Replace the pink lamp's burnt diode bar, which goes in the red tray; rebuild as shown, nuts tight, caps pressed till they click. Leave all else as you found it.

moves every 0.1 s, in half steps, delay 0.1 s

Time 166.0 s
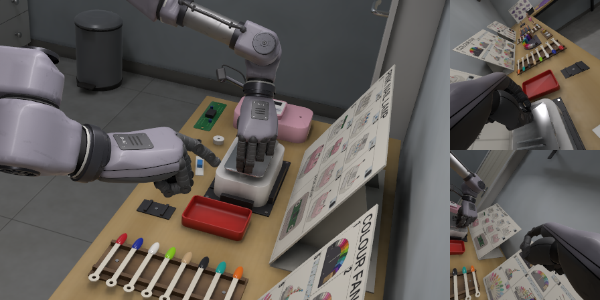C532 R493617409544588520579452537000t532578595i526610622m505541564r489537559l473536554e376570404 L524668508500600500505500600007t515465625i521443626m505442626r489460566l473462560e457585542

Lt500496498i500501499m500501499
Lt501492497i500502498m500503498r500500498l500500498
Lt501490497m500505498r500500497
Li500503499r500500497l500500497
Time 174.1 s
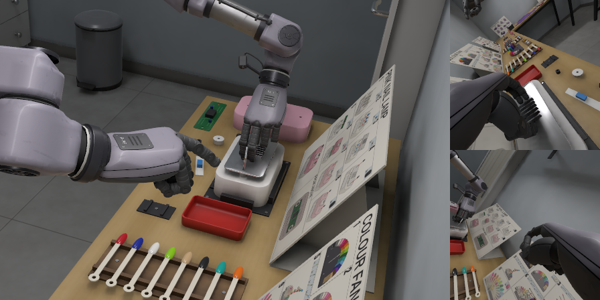C532 R493617409544588520579452537000t532578595i526610622m505541564r489537559l473536554e376570404 L529669524500600500530500595046t515484624i523423625m505423625r489460566l473462559e469583550

Lt500491500i499508500m500509500
L500500500500498500500t500490500i499510500m500510500
Lt500497500i500501500m500502499
L500502500t501485497i500505498m500505497r500500498l500500498
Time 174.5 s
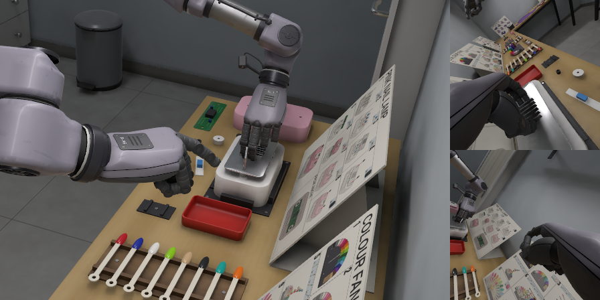C532 R493617409544588520579452537000t532578595i526610622m505541564r489537559l473536554e376570404 L529668523500600500530500596038t515481625i523428626m505428626r489460566l473462559e469583550

Lt502474493i499510497m500510496r500500497
Lt503472492i499513497m500513496r500500497l500500497
L500500500t503472492i499515497m500515496r500500497
L500492500m500515495r500500497l500500498
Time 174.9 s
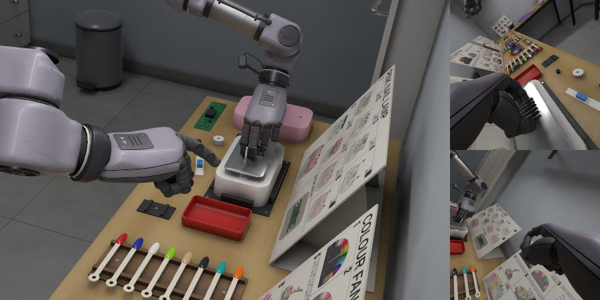C532 R493617409544588520579452537000t532578595i526610622m505541564r489537559l473536554e376570404 L529669524500600500530500596036t515479624i523428625m505427625r489460562l473462556e469583550

L500482500r500500497l500500498
L500466500r500500497l500500498
L500452500
L500442500t503471491r500499497l500499498
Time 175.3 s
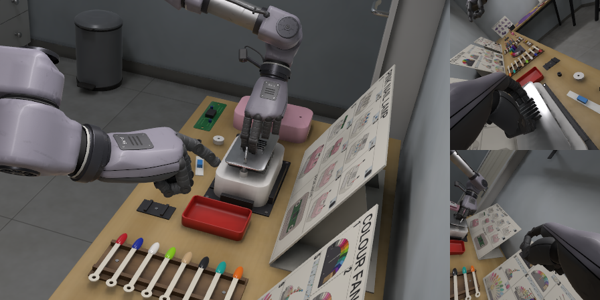C532 R493617409544588520579452537000t532578595i526610622m505541564r489537559l473536554e376570404 L529662523500600500530500596036t515479624i523428625m505428625r489460559l473462554e466583553

L500442500
L500452500
L500470500r500499499l500499498
L500484500
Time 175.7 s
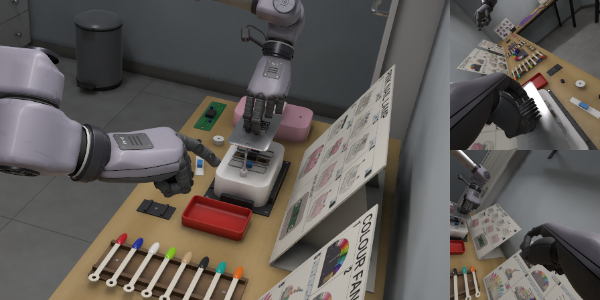C532 R493617409544588520579452537000t532578595i526610622m505541564r489537559l473536554e376570404 L529652523500600500530500596036t515479624i523428625m505428625r488458556l473461552e463582558

hold
hold
hold
hold
L502490501
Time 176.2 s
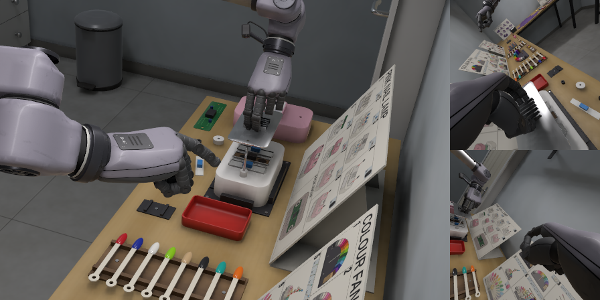C532 R493617409544588520579452537000t532578595i526610622m505541564r489537559l473536554e376570404 L529651523500600500530500596036t515479624i523428625m505428625r488458556l472460551e463582558

L504478508500494500500
L509478526500482500500
L512488545500468500500
L519498570500450500500
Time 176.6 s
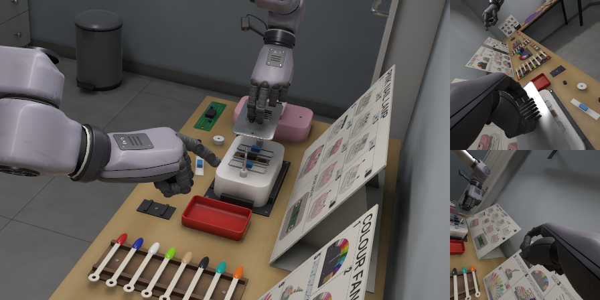C532 R493617409544588520579452537000t532578595i526610622m505541564r489537559l473536554e376569404 L531647529500600500517500599036t515479624i523428625m505428625r488458556l472460551e462578566

L524508586500438500500
L528514599501430498500
L530516605500424497500
L529520607500422497500
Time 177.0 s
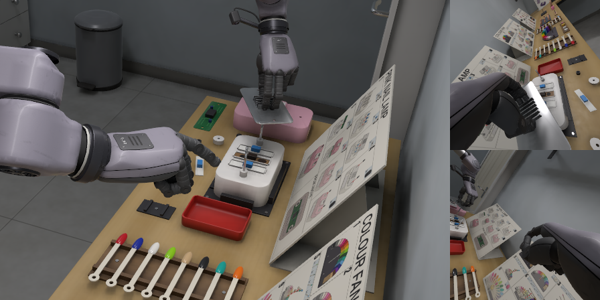C532 R493617409544588521579452537000t532578595i526610622m505541564r489537559l473536554e376569404 L536650549500600500467500594036t515479624i523428625m505428625r488458556l472460551e458568584

L531526608501422498500
L529534604502424497500
L528540599502428497500
L524544594502432497500
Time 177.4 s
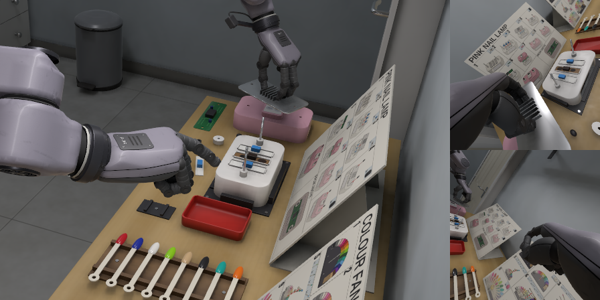C532 R493617409544588520579452537000t532578595i526610622m505541564r489537559l473536554e376569404 L543657571500600501421500561036t515479624i523428625m505428625r488458556l472460551e457565588

L525544582502442497500
L517550559503458500500
L510554537503472500500
L506546516503486500500
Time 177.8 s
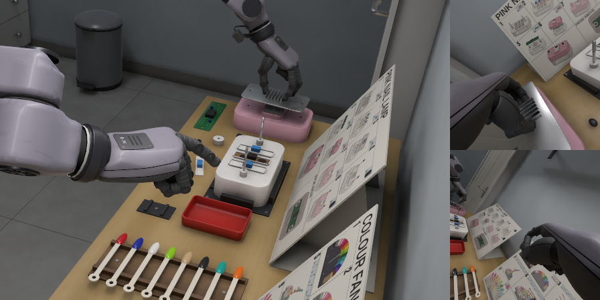C532 R493617409544588520579452537000t532578595i526610622m505541564r489537559l473536554e376570404 L547667585500600501405500532036t515479624i523428625m505428625r488458556l472460551e460569582

L501534506
L500516500
L499506502501500498500
hold
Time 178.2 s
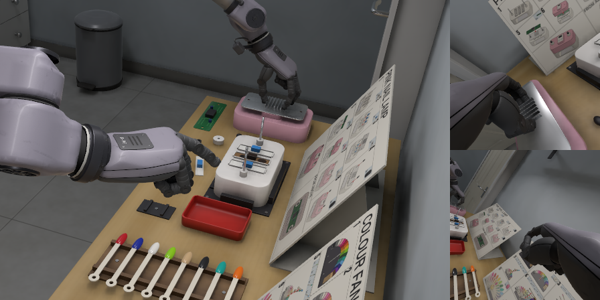C532 R493617409544588520579452537000t532578595i526610622m505541564r489537559l473536554e376570404 L547672586501600502405500530036t515479624i523428625m505428625r488458556l472460551e463571579

L500500500
Lt503478495i499511498m500511497r500499500l500499500
Lt501492499i500504499m500504499r500499500l500499500
Lt500501500i500499500m500499500r500501500l500501500
Lr500501500l500501500
Li500499500m500499500
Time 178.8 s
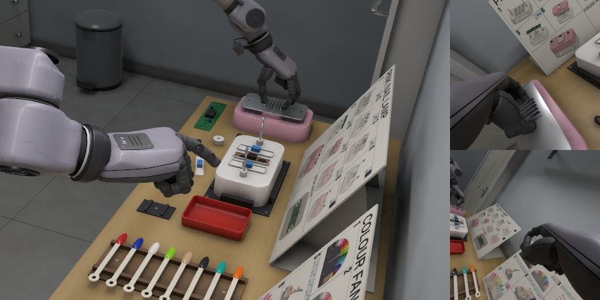C532 R493617409544588520579452537000t532578595i526610622m505541564r489537559l473536554e376570404 L547671586501600502405500530040t515481624i523426625m505426626r488458556l472461551e463571579

Lt500500499i500499500
Lt500502500i500497500m500497500
Lt500506500i500495500m500495500r500501503l500501502
Lt500505500r500501505l500501504
Lt500502500m500499500r500501507l501502505
Li500501500r500501506l500501505
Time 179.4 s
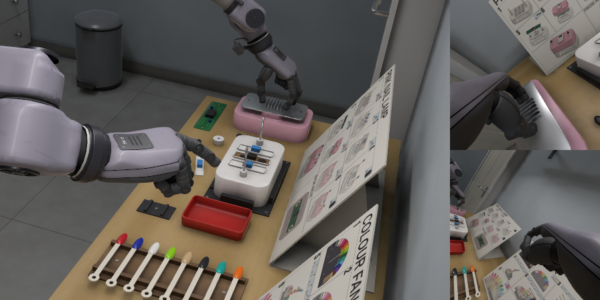C532 R493617409544588520579452537000t532578595i526610622m505541564r489537559l473536554e376570404 L547672586501600502405500530050t515486624i523421625m505421626r488459560l473462554e463571579

L500490500i500501500r500501504l500500504
L500478500r500500503l500500503
L500458503t500499500
L499440502l500500501
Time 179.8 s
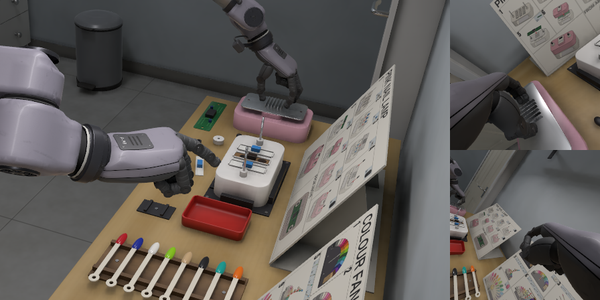C532 R493617409544588520579452537000t532578595i526610622m505541564r489537559l473536554e376570404 L547668586501600502405500530048t515485624i523422625m505422626r489460566l473463559e460569582

L500432500
L500436500
L501450498
L500470500
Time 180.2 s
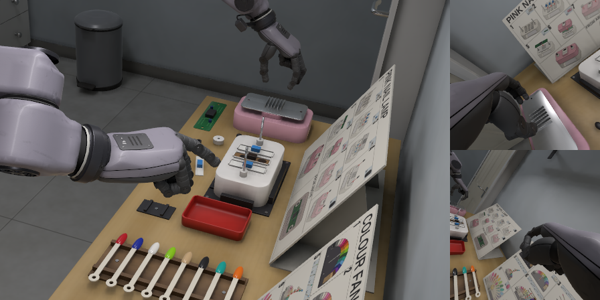C532 R493617409544588521579452537000t532578595i526610622m505541564r489537559l473536554e376569404 L547654586501600502405500530048t515485624i523422625m505422626r489460566l473463559e455562591

L500486500
L500496500
hold
hold
B500499500
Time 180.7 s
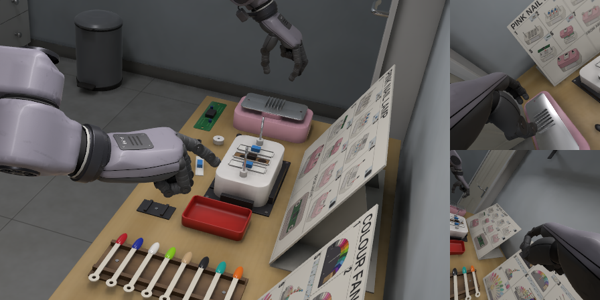C532 R493617409544588520579452537000t532578595i526610622m505541564r489537559l473536554e376570404 L547651586501600502405500530048t515485624i523422625m505422626r489460566l473463559e454561592

B500491500
B500478500
L497502493 B500463500
B500452500
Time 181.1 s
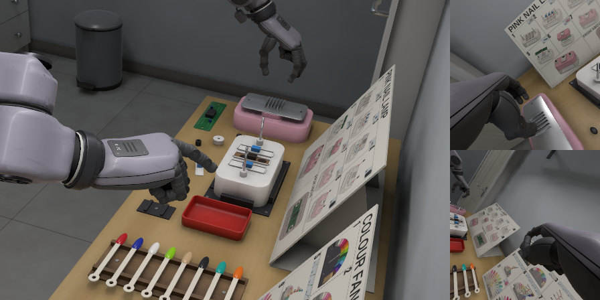C532 R490617398544588520579452537000t532578595i526610622m505541564r489537559l473536554e374570396 L543651575501600502405500530048t515485624i523422625m505422626r489460566l473463559e452561584

B499445499
B499442499
B500446500
B500452500
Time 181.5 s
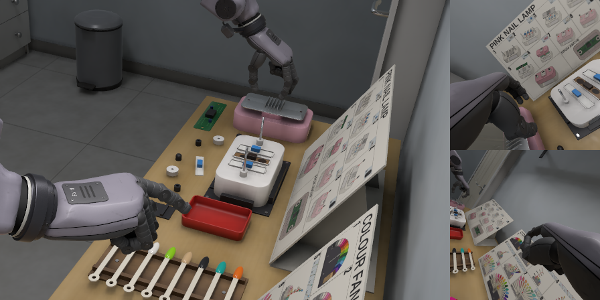C532 R482617374544588520579452537000t532578595i526610622m505541564r489537559l473536554e366570373 L536652551501600502405500530048t515485624i523422625m505422626r489460566l473463559e444561561

B500465500
B500480500
hold
hold
